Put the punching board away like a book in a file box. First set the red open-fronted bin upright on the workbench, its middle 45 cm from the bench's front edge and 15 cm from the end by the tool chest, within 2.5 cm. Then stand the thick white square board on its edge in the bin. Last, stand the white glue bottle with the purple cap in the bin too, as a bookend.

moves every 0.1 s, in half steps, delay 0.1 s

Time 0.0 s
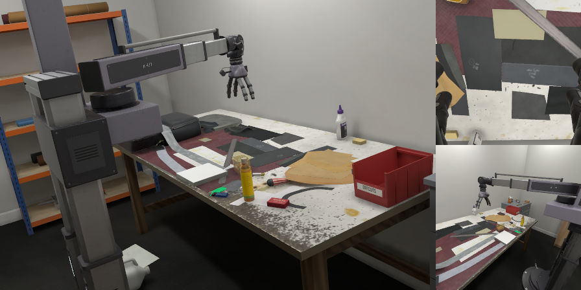C516 R510588751500600500450500587126t518426647i518574647m482574647r482426647e496526730

hold
Rt500498499i500503499m500503499r500497499
Rt500490495i500510495m500510495r500490495
Rt500481488i500520489m500520489r500480489
Rt500477483i500524484m500524484r500476484
Rt500482485i500519486m500519486r500481486
Rt500492492
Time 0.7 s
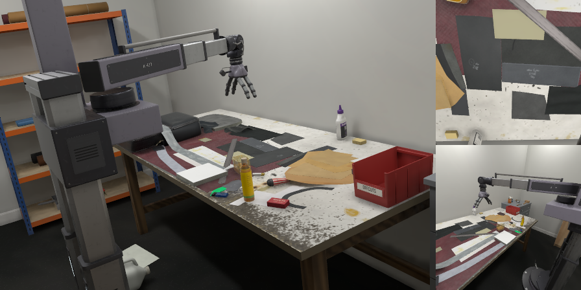C516 R510588751500600500450500587126t518404632i518595634m482595634r482405634e496526730

hold
hold
R502500500
R515500492
R535500484
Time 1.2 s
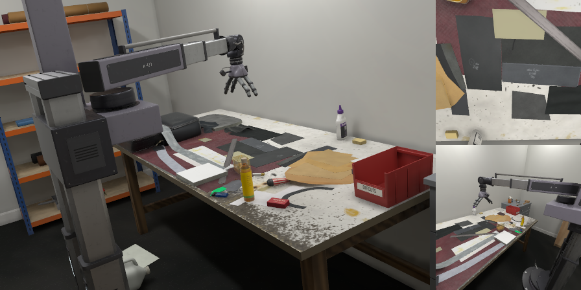C516 R511588751500600500450500587126t518399627i518602629m482602629r482398629e496526730

R554500474
R569500466
R584500457
R587500450
R587500446
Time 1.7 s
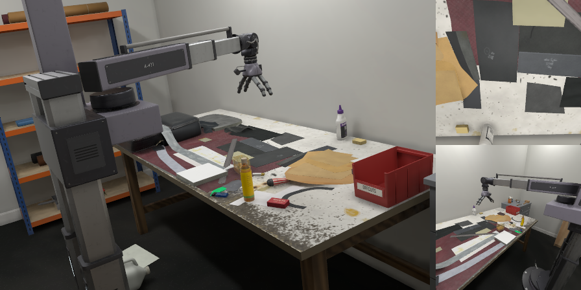C516 R528588741500600500450500587126t518399627i518602629m482602629r482398629e510526723

R589500444
R588500440
R584500439
R582500437
R583500433
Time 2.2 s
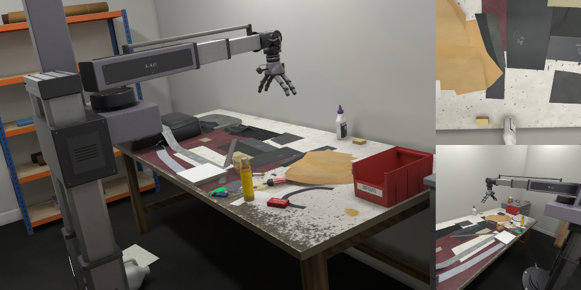C516 R552588725500600500450500586126t518399627i518602629m482602629r482398629e531526710

R581500429
R577500427
R575500428
R572500426
R570500424
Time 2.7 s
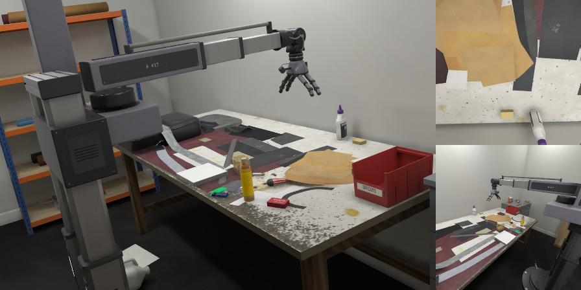C516 R573588706500600500450500586126t518399627i518602629m482602629r482398629e551526693

R568500422
R566500420
R563500415
R559500415
R559500415
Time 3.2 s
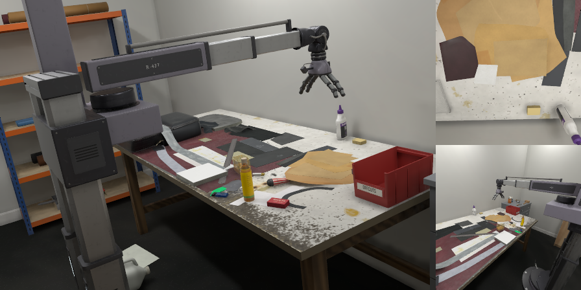C516 R591588683500600500450500586126t518399627i518602629m482602629r482398629e567526674

R559500411
R553500412
R549500410
R548500408
R546500406
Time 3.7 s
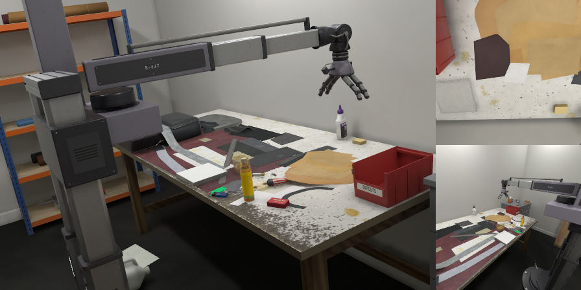C516 R606588659500600500450500586126t518399627i518602629m482602629r482398629e581526653

R546500403
R542500403
R538500403
R536500404
R533500400
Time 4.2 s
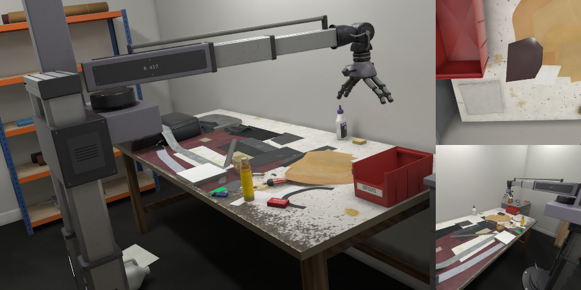C516 R617588632500600500450500586126t518399627i518602629m482602629r482398629e592526630

R530500402
R529500400
R524500407
R519500415
R513500436
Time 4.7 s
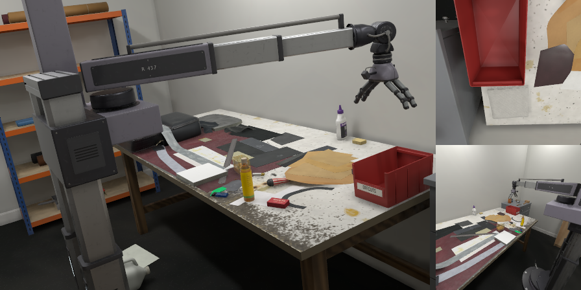C516 R625588606500600500450500586126t518399627i518602629m482602629r482398629e599526606

R509500455
R505500475
hold
hold
hold
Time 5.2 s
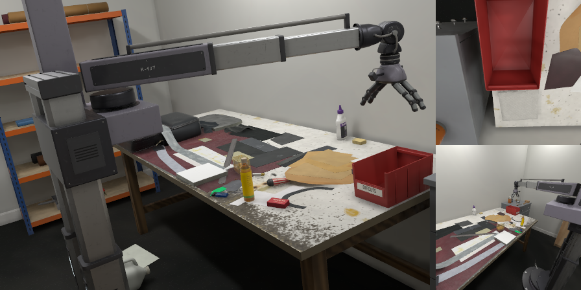C516 R626588597500600500450500587126t518399627i518602629m482602629r482398629e601526597

hold
hold
R500508500e500508500
R500520500e500520500
R500532500e500532500
R500544500e500538500
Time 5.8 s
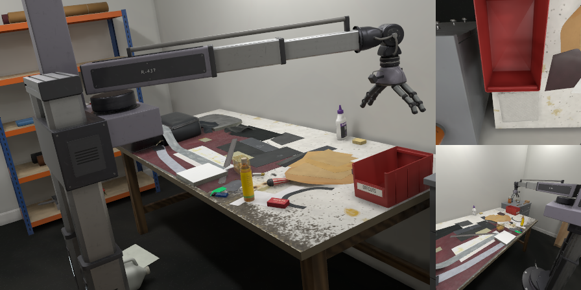C516 R626591598500600500450500587126t518399627i518602629m482602629r482398629e601528597

R500556500e500544500
R500558500e500544500
R500560500e500544500
R500556500e500544500
R500558500e500544500
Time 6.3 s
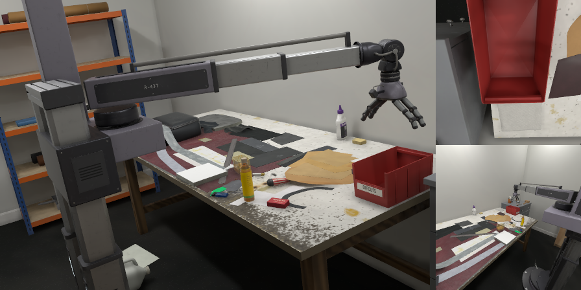C516 R626603598500600500450500587126t518399627i518602629m482602629r482398629e601540597

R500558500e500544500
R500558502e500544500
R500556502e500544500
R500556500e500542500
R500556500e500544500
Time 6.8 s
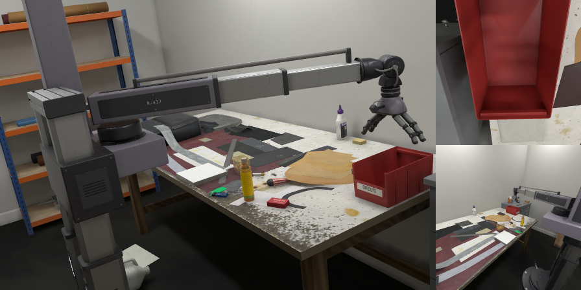C516 R626615598500600500450500587126t518399627i518602629m482602629r482398629e601553597

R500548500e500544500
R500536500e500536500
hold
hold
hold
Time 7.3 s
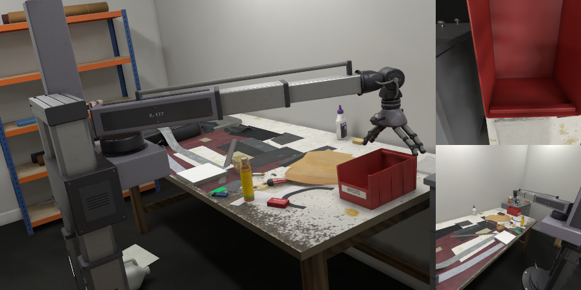C516 R626624598500600500450500587126t518399627i518602629m482602629r482398629e601562597

R500500500
hold
hold
R488502501
R472502505
R453500509500498500500
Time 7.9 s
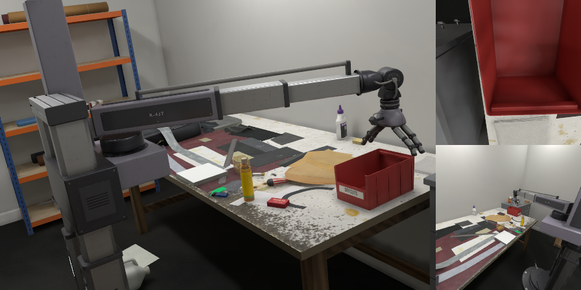C516 R625624598500600500450500587126t518399627i518602629m482602629r482398629e600562597

R443498510
R445498510500498500500
R459500508
R474502505
hold
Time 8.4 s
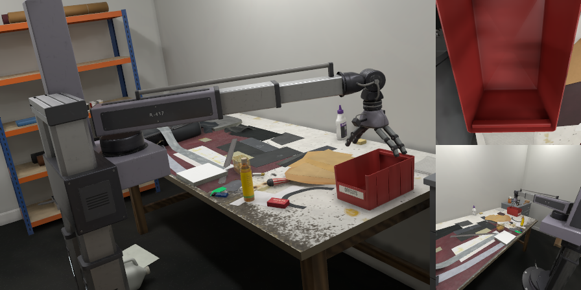C516 R611624601500600500449500586126t518399627i518602629m482602629r482398629e586562600

hold
hold
hold
R500508500e500508500
R500522500e500522500
R500538500e500536500
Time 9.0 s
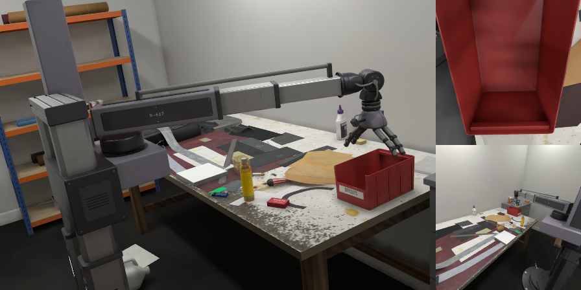C516 R611624601500600500449500586126t518399627i518602629m482602629r482398629e586563600

R500546500e500544500
R500544500e500544500
R500532500e500532500
R500516500e500516500
hold
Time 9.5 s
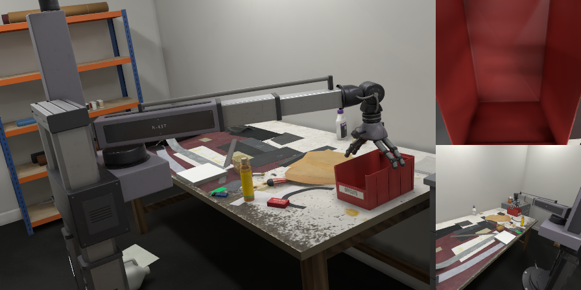C516 R611635601500600500449500586126t518399627i518602629m482602629r482398629e586573600

hold
Rt500503503i500497502m500497502r500503502
Rt500509508i500490506m500490506r500510506
Rt500512510i500487508m500487508r500513508
Rt500512509i500487508m500487508r500513508
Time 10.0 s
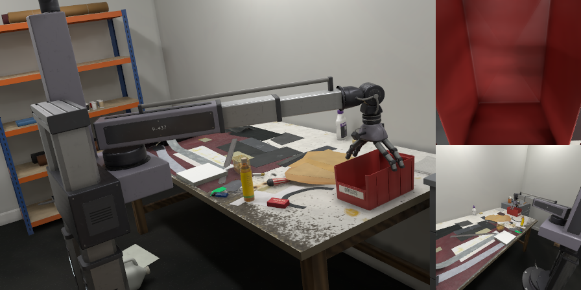C516 R611635601500600500449500586126t518405633i518595633m482595633r482405633e586574600

Rt500513509i500489508m500489508r500511508
Rt500511508i500488508m500488508r500512508
Rt500510506i500489507m500489507r500511507
Rt500508502i500485505m500485505r500514505
Rt500520506i500467509m500468509r500532509
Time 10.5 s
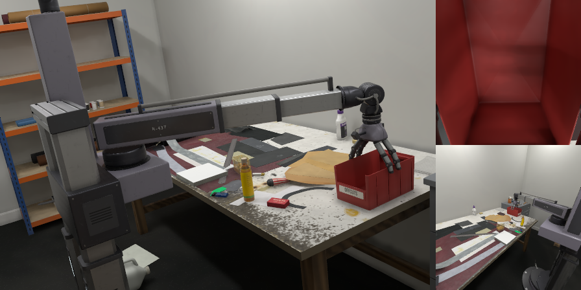C516 R611635600500600500449500586126t518417642i518584641m482584641r482416641e586574600

Rt500530508i500452509m500452509r500548509
Rt500530508r500548509
hold
Rr500546509
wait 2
R500498500
R500492500e500492500
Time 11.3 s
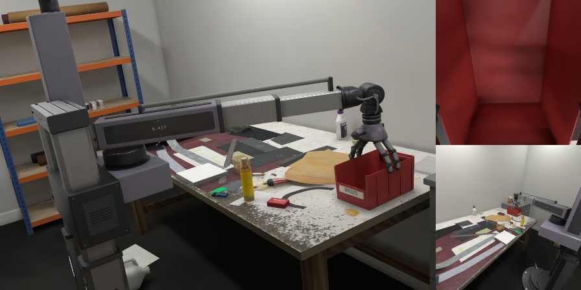C516 R611635600500600500449500586126t518419642i518581642m482581642r482419641e586574600

R500482500e500482500
R500476500e500478500
R500482500e500484500
hold
hold
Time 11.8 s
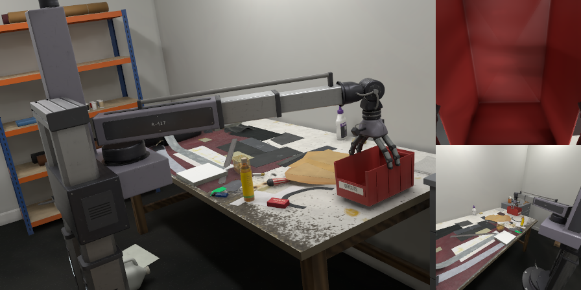C516 R611631600500600500449500586126t518419642i518581642m482581642r482419641e586570600

R499500510
R498500520
R495498533500502500500
R494498537
R496500535500502500500
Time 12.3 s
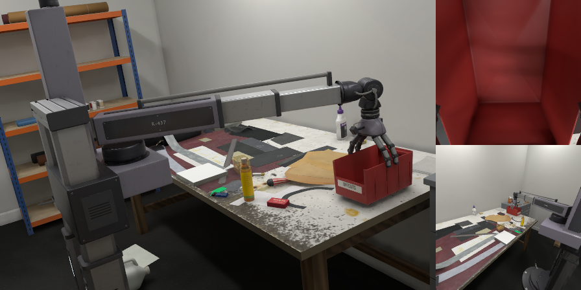C516 R611631605500600500449500586126t518419642i518581642m482581642r482419641e586570603

R499500524
R499500512
hold
hold
R500500500
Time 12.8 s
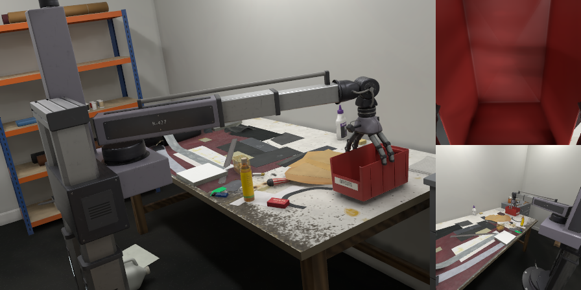C516 R610631610500600500450500587126t518419642i518581642m482581642r482419641e586570608

R500508500e498510500
R500518500e498520500
R500522500e498526500
R500514500e498518500
R498504500e498506500
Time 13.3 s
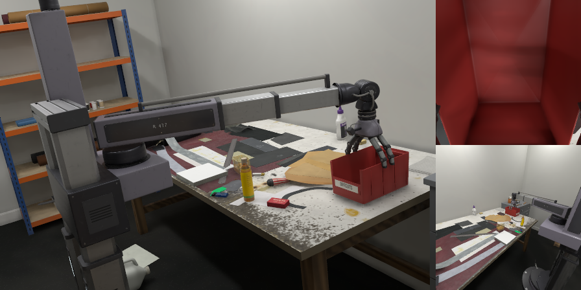C516 R610634610500600500450500587126t518419642i518581642m482581642r482419641e586573608

Re498502500
hold
hold
R500502500t500519506i500471508m500471508r500529508
Rt500504502i500493503m500493503r500507503
Rt500499500i500501500m500501500r500499500
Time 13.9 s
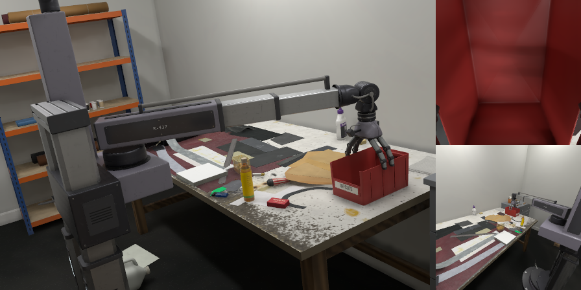C516 R610635610500600500450500587126t518419641i518581641m482581641r482418641e585574608

Rt500499499i500501499m500501499r500499499
Rt500499499i500501499m500501499r500499499
Rt500499499i500501499m500501499r500499499
Rt500492494i500507496m500507496r500493496
Rt500490493i500511493m500510493r500490494
Rt500493495i500508495m500508495r500493495
Rt500498499i500502498m500503498r500498498
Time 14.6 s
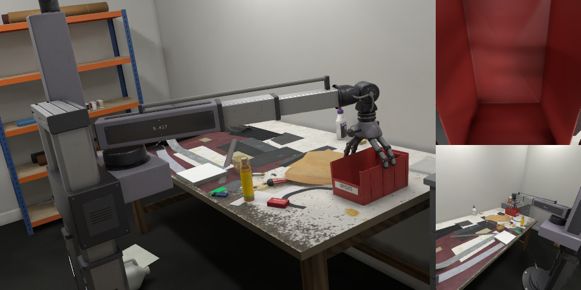C516 R610635610500600500450500587126t518410635i518590636m482590636r482410636e585574608

hold
hold
hold
R500498500i500501500
R500488500e500488500
R500472500e500472500
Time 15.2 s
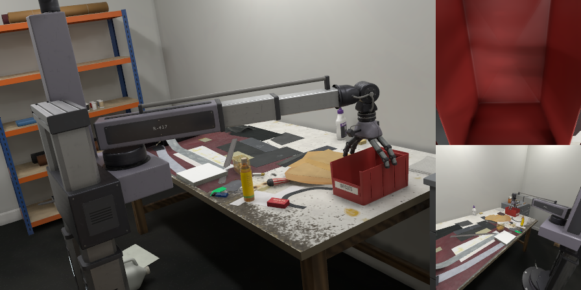C516 R610635610500600500450500587126t518408634i518592634m482593634r482408634e585574608

R500456500e500460500
R500446500e500456500
R500442500e500456500
R500442500e500456500
R500444500e500456500
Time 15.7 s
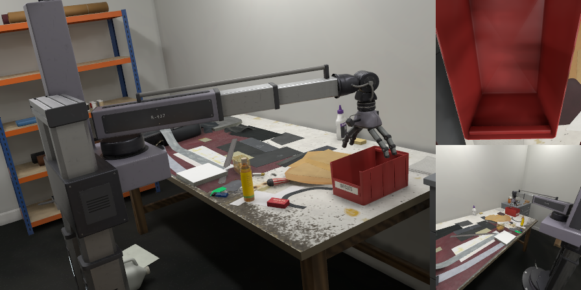C516 R610625610500600500450500587126t518407634i518593634m482593634r482408634e585563608

R500448500e500458500
R500458500e500458500
R500476500
hold
hold
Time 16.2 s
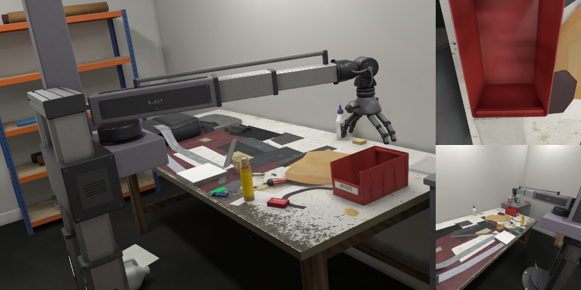C516 R610614610500600500450500587126t518407634i518593634m482593634r482408634e585553608

hold
hold
R492500517500504500500t500495496i500506497m500506497r500494497
R482500536500508500500t500491493i500509494m500509494r500490494
R470500556500512500500
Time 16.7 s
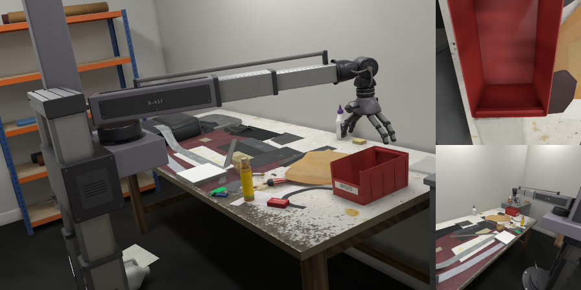C516 R610614611500600500451500587126t518406633i518595634m482595633r482406634e585553609

R461500569500516500500i500504497m500504497
R452500582500518500500t500499499
R445500588500520500500
R439500589500522500500
R439500587502522500500
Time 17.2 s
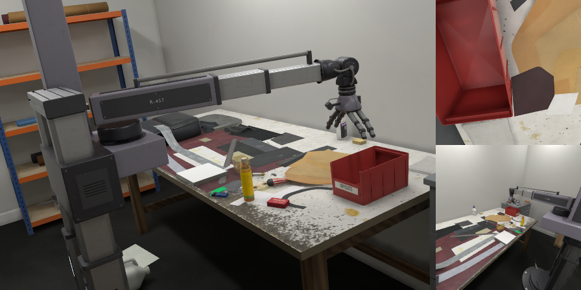C516 R598614631500600499465500594126t518399627i518602628m482601629r482399629e574553627

R437500585502522500500
R433500584500522500500
R428500580500522502500
R424500581502522502500
R424500579502522500500
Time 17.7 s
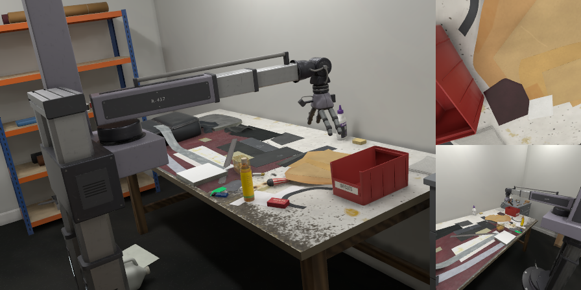C516 R578614656500600500488500599126t518399627i518602628m482601629r482399629e553553650

R422500575500522500500
R421500569500522500500
R415500570502524500500
R412500564502524502500
R410500562500524502500
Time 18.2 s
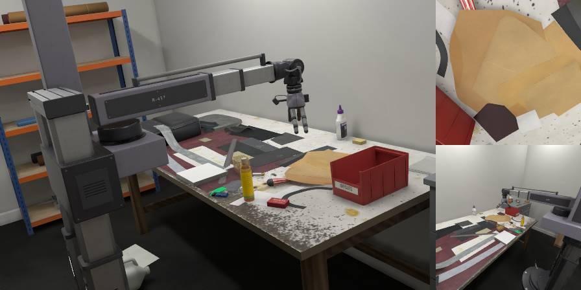C516 R559614675501600500507500600126t518399627i518602628m482601629r482399629e536553663

R410500558500524500500
R408500556500524500500
R407500550502524502500
R403500549502526502500
R400500545500526500500
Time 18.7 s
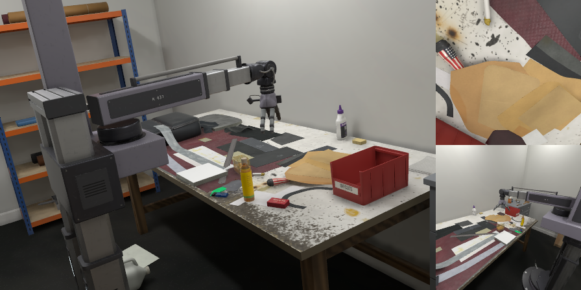C516 R534614690500600500530500595126t518399627i518602628m482601629r482399629e514553676

R400500541500526500500
R397500535502526502500
R395500531502526502500
R396500527500526502500
R396500523500528502500
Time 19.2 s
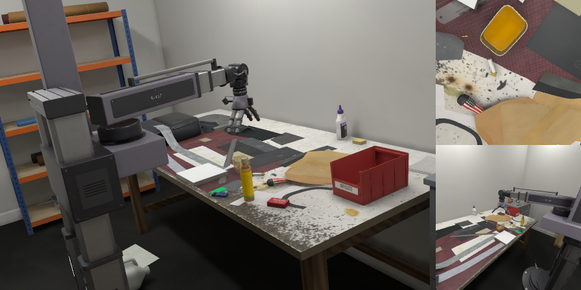C516 R506614701500600500553500585126t518399627i518602628m482601629r482399629e488553683

R395500517500528500500
R393500512500528500500
R394500507502528502500
R394500503502530502500
R403500498500528502500
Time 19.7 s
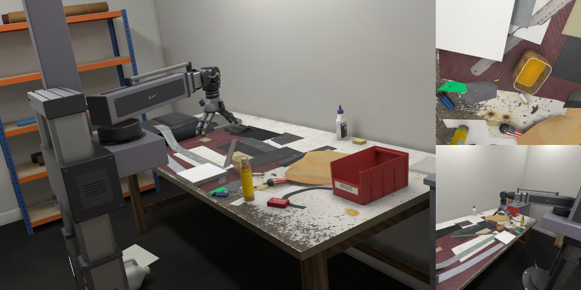C516 R477614706501600500574500568126t518399627i518602628m482601629r482399629e463553685

R411500496500524502500
R431500493500518502500
R453500495500514500500
R475500497
R492500499500502502500
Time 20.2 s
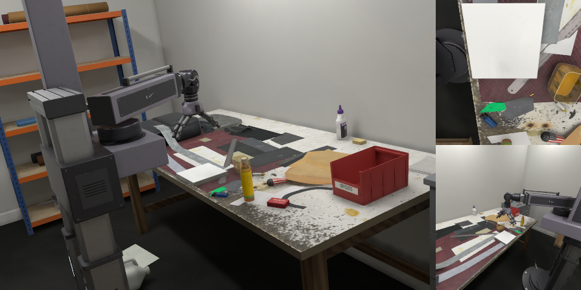C516 R456614705501600500586500551126t518399627i518602628m482601629r482399629e445553682

hold
hold
R500504500
R500512500e500512500
R500526500e500526500
